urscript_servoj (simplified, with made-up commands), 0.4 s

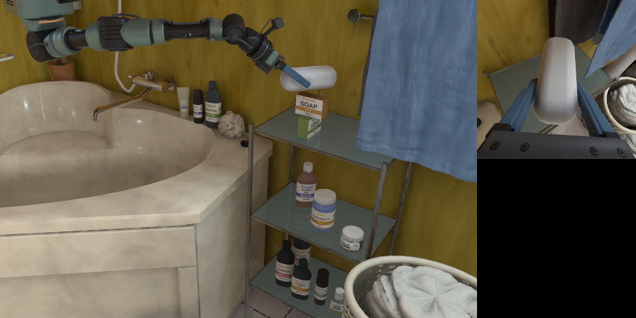R joints -11 104 -103 43 126 -41 158, 619 486 499, 30 73 -61, 92 -38 0, 63. Torso joints 433. Camera 1425 -414 884, -68 57 -47, 64 77 1
servoj([-0.1971, 1.8120, -1.7926, 0.7460, 2.2055, -0.7237, 2.7498])
rq_move(53)
set_torso([0.433])

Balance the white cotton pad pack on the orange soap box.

servoj([-0.3035, 1.7816, -1.8088, 0.6387, 2.1809, -0.7119, 2.7707])
rq_move(59)
